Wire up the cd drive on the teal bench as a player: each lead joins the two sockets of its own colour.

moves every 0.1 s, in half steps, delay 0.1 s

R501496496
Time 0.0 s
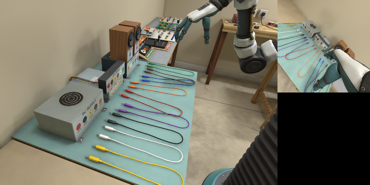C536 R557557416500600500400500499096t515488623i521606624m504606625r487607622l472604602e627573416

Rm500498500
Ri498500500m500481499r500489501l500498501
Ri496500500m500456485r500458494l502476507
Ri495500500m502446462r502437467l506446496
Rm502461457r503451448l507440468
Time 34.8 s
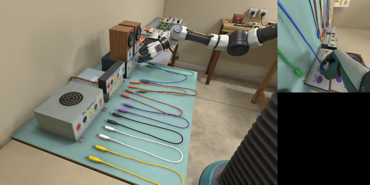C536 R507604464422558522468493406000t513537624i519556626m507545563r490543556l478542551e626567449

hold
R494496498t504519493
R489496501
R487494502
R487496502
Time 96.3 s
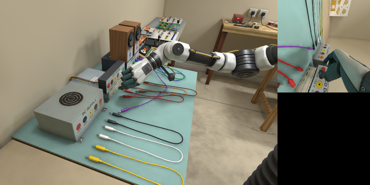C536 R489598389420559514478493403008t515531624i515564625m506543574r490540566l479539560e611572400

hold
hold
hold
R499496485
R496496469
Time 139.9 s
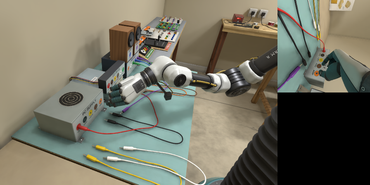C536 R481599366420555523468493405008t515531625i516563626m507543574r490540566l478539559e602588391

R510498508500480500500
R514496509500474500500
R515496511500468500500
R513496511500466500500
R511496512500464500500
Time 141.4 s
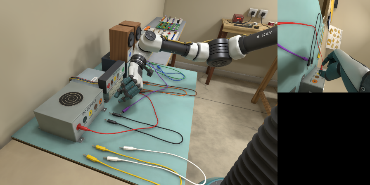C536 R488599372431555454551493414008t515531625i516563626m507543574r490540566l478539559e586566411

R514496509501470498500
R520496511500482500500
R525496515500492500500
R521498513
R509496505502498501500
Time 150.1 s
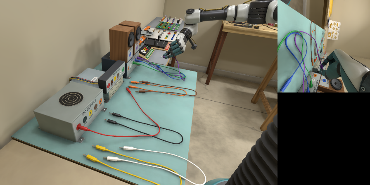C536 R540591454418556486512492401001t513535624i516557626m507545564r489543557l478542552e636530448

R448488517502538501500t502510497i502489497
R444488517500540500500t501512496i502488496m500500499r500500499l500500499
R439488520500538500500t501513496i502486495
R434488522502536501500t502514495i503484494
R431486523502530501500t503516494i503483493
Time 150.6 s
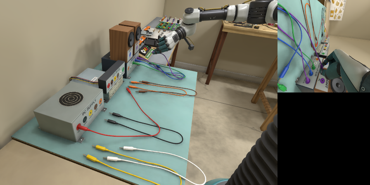C536 R525589461419557515477493403000t513536624i516556626m507545563r490543556l478542551e636532448

R443486519501518503500
R458490513500508500500t503515495
R477494505t503513496i502486495
R490496499t502508498i501491497
Rt502507498i501493497
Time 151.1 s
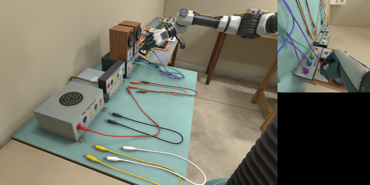C536 R512587466422557526464493407000t513536624i516556626m507545563r490543556l478542551e628546442

Rm500500501l500500501
Rr500500501
hold
hold
R501494498499504497500
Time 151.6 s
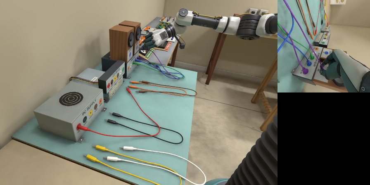C536 R512587466422556526464493407000t513535624i516557625m507545564r490543557l478542552e627546441

R498492499497506495500
R496492501
R494494500501502498500
R494496500
R494496498
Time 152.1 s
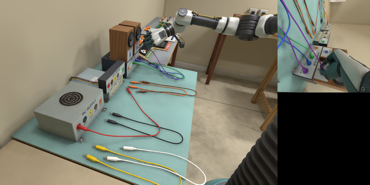C536 R511587467424559528461493408000t513535624i516557625m507545564r490543557l478542552e626547441

hold
hold
hold
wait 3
R504494499
hold
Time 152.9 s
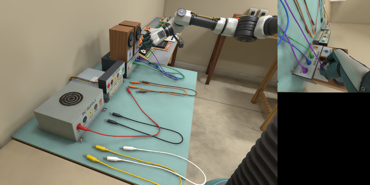C536 R510587467424559528461493408000t513535624i516557625m507545564r490543557l478542552e625548440

R503496497
hold
hold
R501496498t501509498i501491498l501500500
R499494497t502509497i502490497r500500499
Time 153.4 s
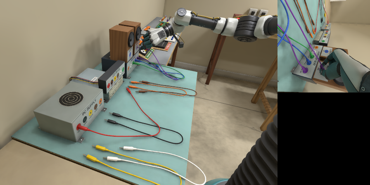C536 R510587467424559528461493408000t513535624i516557625m507545564r490543557l478542552e625548440

R498494499m500500499
R498496499l500500499
Rt501510497
hold
hold
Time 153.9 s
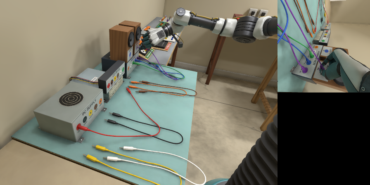C536 R509587467424559528461493408000t513535624i517556626m507545563r490543556l478542551e623549439

hold
R501494498
R498494499
R498496499
R498496499t503511497i501490496
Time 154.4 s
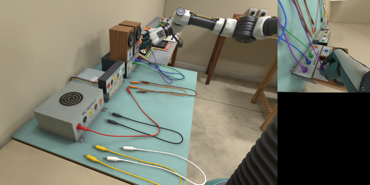C536 R509587467424559528461493408000t513535624i517556626m507545563r490543556l478542551e623549439

R496496501t503513496i501488495
R494496500t503515495i502486495
R491496501t502517494i502484494
R491496501t502518493i503482493
Rt503520493i504480492
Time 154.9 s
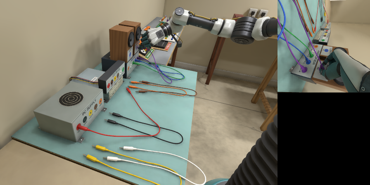C536 R508587468424559528461493408000t514536624i516556626m507545563r490543556l478542551e620550437

hold
hold
hold
R493496502t503525489i505474488
R489496503t503527488i505473486
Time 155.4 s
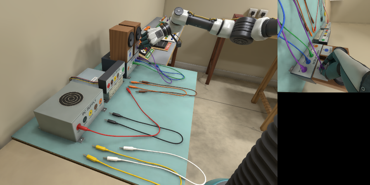C536 R507587468424559528461493408000t514536624i516556626m507545563r490543556l478542551e619550437

R486496504i505472486
R486496504
R489496501
hold
R491494501
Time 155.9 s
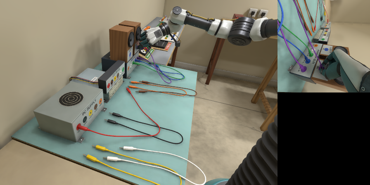C536 R506587468424559528461493408000t514537624i517556626m507545563r490543556l478542551e616550435

R491494503
R492494506
R492496506
R490500505
R491500503
hold
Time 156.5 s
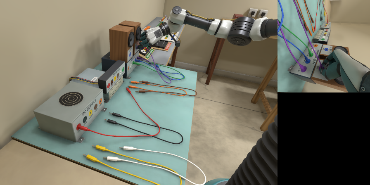C536 R506587468424559527461493408000t514537624i517556626m507545563r490543556l478542551e615550434

R489498503
R489496503
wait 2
R497496503t502514495i502485494
R504494501t499500500i500499500
R512486496t500498500i500502500
R520476490t500496500i500503500
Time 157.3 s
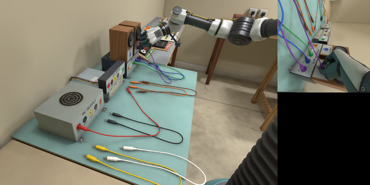C536 R506587469424559528461493408000t514536624i517557626m507545563r490543556l478542551e617550435

R528466478499502502500t500494500i499505499m500499503r500499502l500499501
R528466461500504500500t500496500m500499506r500499504l501497503
R514478444500510500500m499500506r500499503l501498505
R495494433500518500500t501500500i499501500m499500504r500499506l501499503
R486506434500522500500m499501504r500499505l500500502
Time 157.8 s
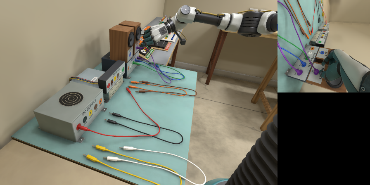C536 R511581462425559531457493410008t514531624i516563625m507544568r490541560l478539554e630543444

R484510440501520503500m500500502r500499505l500500502
R485510449501520503500m500500502r500500502
R485510449501524503500m500500502r500500501l501500502
R486510447501526503500r500500501l501500502
R485512444501528503500m500500502
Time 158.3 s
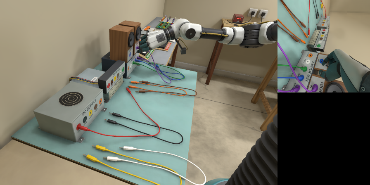C536 R507584449431558543443493418008t515531624i516563625m506544572r490540565l478539557e632558437

R483516442504532501500l500500501
R480518434504534501500l500500501
R478522427503536503500
R477524425503536503500
R475526416504532501500
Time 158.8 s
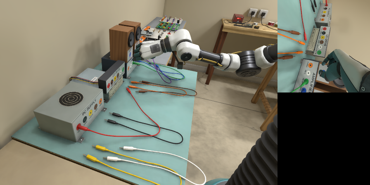C536 R503589433447557563421493439008t515531624i516563625m506544574r490540566l478539559e623581412

R475528410502524501500
R477526412502514501500
R479524423
R485516444
R492510461
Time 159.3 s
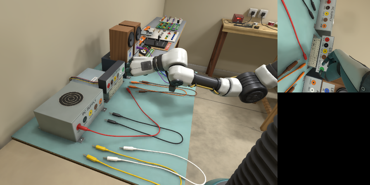C536 R497597411459556572411493455008t515531624i516563625m506544574r490540566l478539559e613589382

R497504478
hold
hold
hold
hold
R503508499
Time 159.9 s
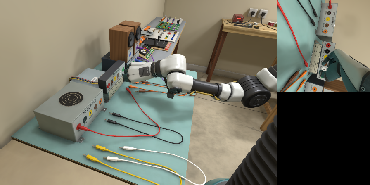C536 R495599406459556572411493455008t515531624i516563625m506544574r490540566l478539559e613589377

R503520499
R502538501
R502548501
R502552501
R503548499
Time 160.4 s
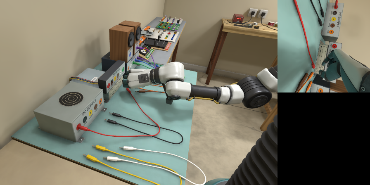C536 R495608406459556572411493455008t515531624i516563625m506544574r490540566l478539559e614590377

R501536498
R501522498
hold
R503500499
hold
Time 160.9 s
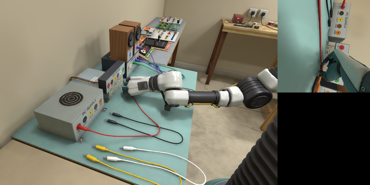C536 R495616406459555572411493455008t513531624i516563625m506544574r490540566l478539559e614590377

Rt502499501
Rt502503501i500495500
hold
Rt502505500i500495500
Rt502506500i501495500
Rt502506500i501495500
Rt502504499i500497499
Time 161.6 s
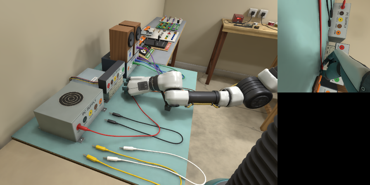C536 R495616407459555572411493455002t513534625i516558626m506544574r490540566l478539559e614590377

Rt502509496i501491496m500500498r500500498l500500499
Rt503515494i502486494m500500497r500500497l501500497
Rt503516494i503484494m500500497r500500497
Rm500500497r500500497l501501497
Rm500500497r500500497
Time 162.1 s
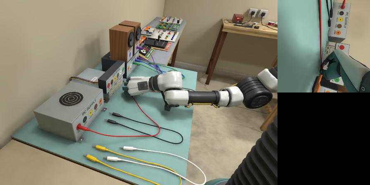C536 R495616407459555572411493455000t513536624i516557625m506544572r490540564l479539557e614590377

Rm500500497r500500497l501501498
Rm500500497r500500497l500500498
hold
R503496499m500500497r500501497l500500498
R503484499
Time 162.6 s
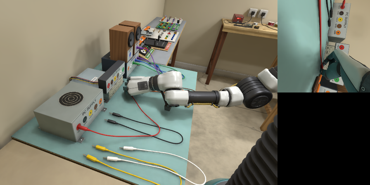C536 R495615407458555572411493455000t513536624i516557626m506544567r490540559l479540554e614590377

R504470499m500500497l500501498
R503458497500490500500t502510497i501489496r500501498
R503458492500480500500t502506499i500493498m500501498l500501499
R502464488500476500500r499502499
R499472485500474500500t502507498m500500501r499501500
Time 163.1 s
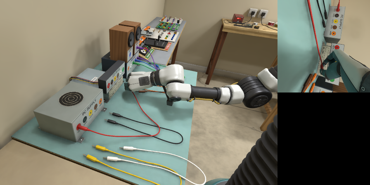C536 R495609406454556569414493449000t514535624i516557626m506545563r490542556l478541551e615590379

R496480480500472500500l500500501
R495482477500468500500
R495484477500464500500
R495484477500462500500t501508498i501492497r500500501
R496484475498462499500t501510497i502490496m500500499r500501500
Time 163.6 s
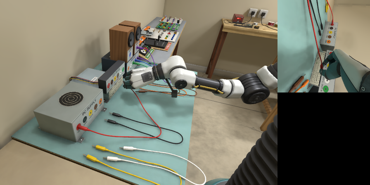C536 R493605401437556554431493428001t514535624i516557626m506545564r490543556l478541552e617590385

R494482473498462499500t501511497i502489496l501500499
R492480472500462500500t501513496i502488496
R490480467500464500500t502515495i502487495r500500499
R485478461500470500500t502516495i502485494
R480476458498478499500t502513496i502487495l500501500
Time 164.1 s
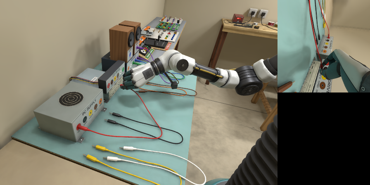C536 R490601393423556531459494409000t514535624i516556625m506545563r490543556l478541551e614586393

R478478465t502512496i502489496m500501499
R480484477t501507498i501494498
R487492487
R497496497m500499501r500500501l501499501
hold
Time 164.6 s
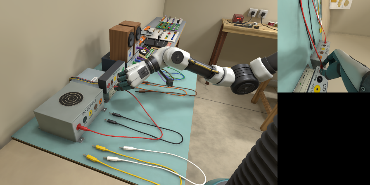C536 R485597385421556523468493406001t514535624i516557626m506546563r490543556l478542551e607583389

R502494501
hold
hold
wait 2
R499496497
R496496499500502500500
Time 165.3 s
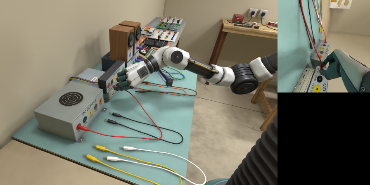C536 R485597386421556523468493406001t514535624i516557626m506545564r490543557l479541552e607583390

R494496500
R496496501
R496496501
R496496501
hold
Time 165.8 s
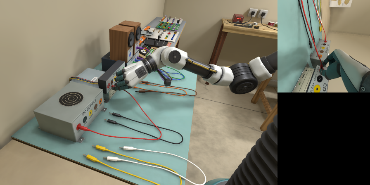C536 R483597386421556523467493406000t514535624i516557626m506545564r490543557l479541552e606582389

hold
R501496498
hold
hold
hold
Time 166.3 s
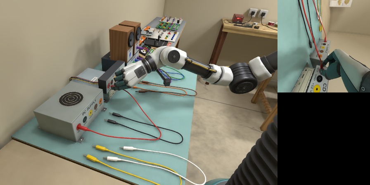C536 R483597386421556524467493406000t514535624i516557626m506545564r490543557l479541552e605582389

R500496500t501508498i501491497
R497496501r500500499
R496496501t501509498m500500499l500501499
R496496501t501511496i502489496
Rt501513495i502488495
Rt501515495i502486494
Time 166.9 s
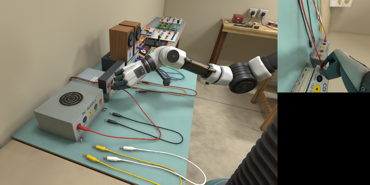C536 R482597386421556523467493406000t514535625i516556625m507545563r490543556l478542551e604581389

Rt502517494i503484493
Rt502519493i503483493
Rt502520493i503482493
R496494501
R493496502i503482492
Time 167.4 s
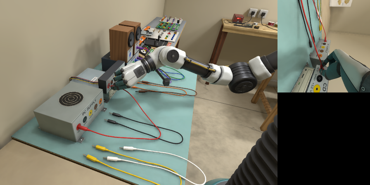C536 R482597386421556523467493406000t514535624i516555625m507545563r490543556l478542551e604581389

R491496503
R491496503
R491494503
R491494503
R491496503
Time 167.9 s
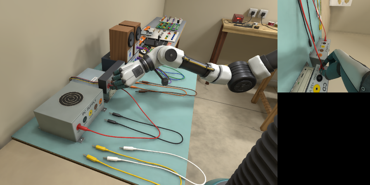C536 R480597387421557523467493406000t514535624i516555625m507545563r490543556l478542551e603580388

hold
hold
R488496504t502524491i504480491
R485496506t502527488i504476488
R486496504t502528488
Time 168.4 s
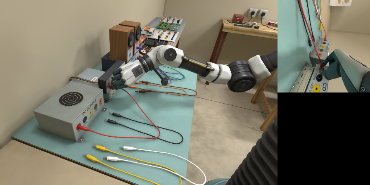C536 R480597387421557523467493406000t515535624i516555625m507545563r490543556l478542551e602580388

R487496502i505475488
R487496502i504475487
R488494504
R489494507
R489498509
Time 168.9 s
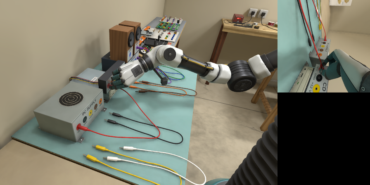C536 R480597387421557523467493406000t515536624i517555625m507545563r490543556l478542551e601579388

R487500506
R488500504t503528488
R491498503
R493496502
hold
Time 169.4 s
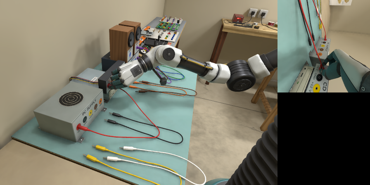C536 R479597387421557523467493406000t514536624i517555625m507545563r490543556l478542551e601579388

hold
R497496501t502514495i502487495
R502494501t499500500i500499500
R509488497t500498500i500502500
R520478492t500496500i500503500
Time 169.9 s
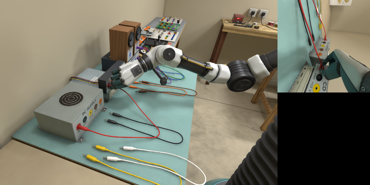C536 R479597387421557523467493406001t514535624i517557625m507545563r490543556l478542551e601579388

R528468480t500496500i499503500
R533468465i499504500m500500502r500499502l500499501
R526480441i499503500m500497504r500500504l501497503
R514502425i499503500m500499507r500498505l500499504
R506520426501500503500t501500500m500500504r500499503l500499503
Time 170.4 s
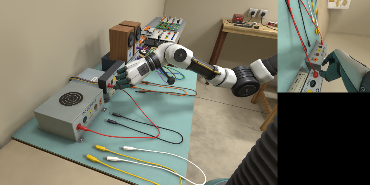C536 R485592379421556524467493406007t514531624i516561625m507543566r490542559l478540553e606584385

R504532436m500500503r500500502l500501504
R505530453m500500502r500500502
R504520470m500500502
R503510484m500500502r500500502l500500501
Rm500500502r500500502
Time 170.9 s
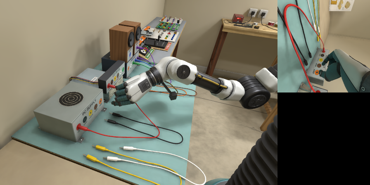C536 R486599366420555524467493406008t515531624i515563625m507543571r490541563l478541558e608587373

Rm500500502
R503496499m499500502l501499501
Rm499501502r500499501
hold
R503498499m500501501r500499501l500499501
R503508499500498500500
R503520499
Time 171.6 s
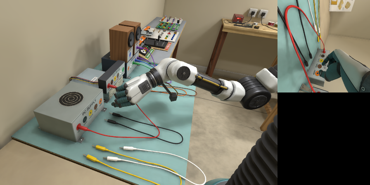C536 R486600366420555524467493406008t515531624i515563625m506543574r490540566l479539559e608587372

R503536499501498498500
R503548499
R503550497
R503548497
R503534499
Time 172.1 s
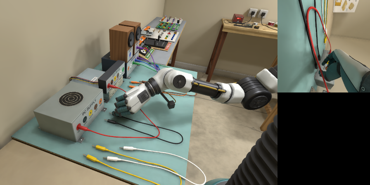C536 R486611365420556523468493405008t515531624i515563625m506544574r490540566l478539560e610588372

R503522499
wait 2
R501500498
hold
Rt503499501
Rt503504500i501495500
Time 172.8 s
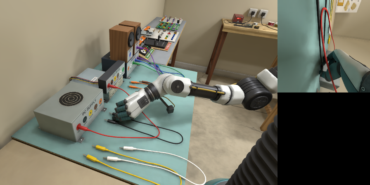C536 R486616366420556523468493405008t513531624i515563625m506544574r490540566l478539560e610588372

Rt502504500i500495500
Rt502505500i500495500
Rt502505500i500495500
Rt502505500i501494500
Rt502502499i500497499
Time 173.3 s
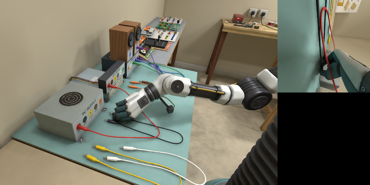C536 R486616365420556523468493405002t513534625i516558626m506544574r490540566l478539560e610588372

Rt503509498i502491497m500500499r500500499l501501499
Rt503515495i503485494m500500497r500500497l501500497
Rt503519494i503481493l501500497
Rm500500497r500500497l501500497
Rm500500497r500500497l501500497
